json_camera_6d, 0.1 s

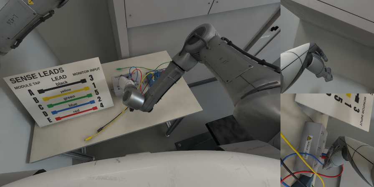R -49 -83 747, 40 -36 84, -87 -43 23, 0, tips 18 41 122, 19 63 123, 7 48 68, -11 47 60. L -323 -386 411, -55 -2 83, -8 100 -4, 13, tips 16 -30 122, 18 -71 124, 6 -47 80, -11 -44 71. Base. Head -7 58. Camera 696, 0 -53 -85
{"right": {"position": [-0.049, -0.083, 0.747], "rotation": [-0.281, 0.826, 0.489, -0.871, -0.434, 0.232], "gripper": 0.000, "thumb": [0.018, 0.041, 0.122], "index": [0.019, 0.063, 0.123], "middle": [0.007, 0.048, 0.068], "ring": [-0.011, 0.047, 0.060]}, "left": {"position": [-0.323, -0.386, 0.411], "rotation": [0.828, 0.089, 0.554, -0.083, 0.996, -0.035], "gripper": 0.013, "thumb": [0.016, -0.030, 0.122], "index": [0.018, -0.071, 0.124], "middle": [0.006, -0.047, 0.080], "ring": [-0.011, -0.044, 0.071]}, "base": [0.000, 0.000, 0.000], "head": [-0.117, 1.012]}

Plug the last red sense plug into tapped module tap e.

{"right": {"position": [-0.038, -0.086, 0.749], "rotation": [-0.287, 0.819, 0.496, -0.870, -0.440, 0.223], "gripper": 0.001, "thumb": [0.019, 0.052, 0.117], "index": [0.021, 0.053, 0.118], "middle": [0.007, 0.049, 0.067], "ring": [-0.011, 0.046, 0.060]}, "left": {"position": [-0.323, -0.386, 0.411], "rotation": [0.827, 0.090, 0.555, -0.083, 0.996, -0.036], "gripper": 0.013, "thumb": [0.016, -0.029, 0.122], "index": [0.018, -0.071, 0.124], "middle": [0.007, -0.047, 0.080], "ring": [-0.011, -0.044, 0.071]}, "base": [0.000, 0.000, 0.000], "head": [-0.116, 1.012]}
